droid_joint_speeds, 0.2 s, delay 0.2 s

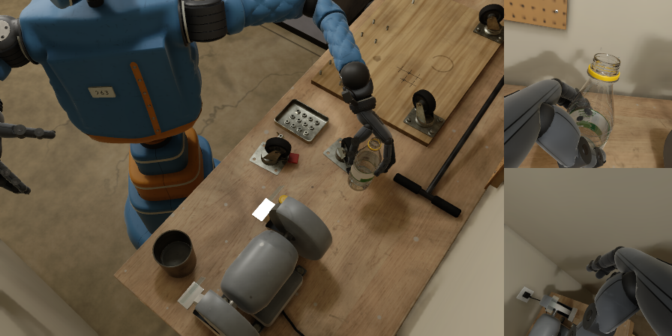R joints 78 46 -39 138 -122 88 -42, 451 -108 421, 36 85 -38, 85 -46 -24, 96, tips 17 -13 122, 29 106 124, 6 107 125, -18 107 121. L joints 122 117 -117 110 -115 42 -102, 413 606 173, 57 -40 -71, -51 -86 8, 53, tips 16 -12 124, 27 -80 125, 6 -84 125, -16 -80 121. Torso joints 408. Camera 984 313 1189, -51 1 -86, 11 99 -5

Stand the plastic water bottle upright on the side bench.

[0.00, 0.00, 0.00, 0.00, 0.00, 0.00, 0.00, 0.00, 0.000, 0.000, 0.000, 0.000, 0.000, 0.000, 0.000, 0.000, 0.000, 0.000, 0.000, 0.000, 0.05, -0.07, -0.43, -0.23, -0.24, -0.44, 0.19, 0.60, 0.000, 0.000, 0.000, 0.000, 0.000, 0.000, 0.000, 0.000, 0.000, 0.000, 0.000, 0.000, -0.001]
